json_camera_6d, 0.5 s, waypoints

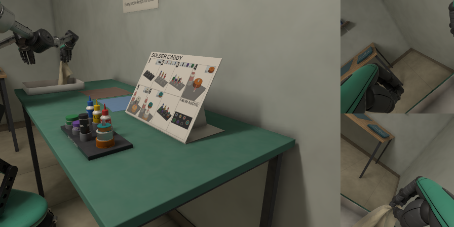R -722 -357 1647, -21 87 45, -60 -48 64, 0, tips 12 45 121, 23 53 126, 5 59 128, -13 47 121, -27 49 109. L -875 -325 1545, -2 84 55, 43 50 -75, 0, tips 15 -53 119, 21 -57 126, 5 -52 123, -13 -51 121, -27 -53 109. Base. Camera 334, 0 -95 -30
{"right": {"position": [-0.722, -0.357, 1.647], "rotation": [-0.775, 0.136, -0.617, -0.596, -0.482, 0.642], "gripper": 0.000, "thumb": [0.012, 0.045, 0.121], "index": [0.023, 0.053, 0.126], "middle": [0.005, 0.059, 0.128], "ring": [-0.013, 0.047, 0.121], "little": [-0.027, 0.049, 0.109]}, "left": {"position": [-0.875, -0.325, 1.545], "rotation": [0.902, -0.218, 0.371, 0.430, 0.502, -0.751], "gripper": 0.000, "thumb": [0.015, -0.053, 0.119], "index": [0.021, -0.057, 0.126], "middle": [0.005, -0.052, 0.123], "ring": [-0.013, -0.051, 0.121], "little": [-0.027, -0.053, 0.109]}, "base": [0.000, 0.000, 0.000]}

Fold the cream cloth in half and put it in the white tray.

{"right": {"position": [-0.722, -0.357, 1.647], "rotation": [-0.775, 0.135, -0.617, -0.596, -0.484, 0.641], "gripper": 0.000, "thumb": [0.018, 0.069, 0.108], "index": [0.019, 0.033, 0.117], "middle": [0.005, 0.042, 0.120], "ring": [-0.013, 0.047, 0.121], "little": [-0.027, 0.049, 0.109]}, "left": {"position": [-0.875, -0.325, 1.545], "rotation": [0.902, -0.217, 0.372, 0.430, 0.503, -0.750], "gripper": 0.000, "thumb": [0.014, -0.042, 0.122], "index": [0.022, -0.054, 0.126], "middle": [0.004, -0.054, 0.125], "ring": [-0.013, -0.050, 0.121], "little": [-0.027, -0.053, 0.109]}, "base": [0.000, -0.001, 0.017]}
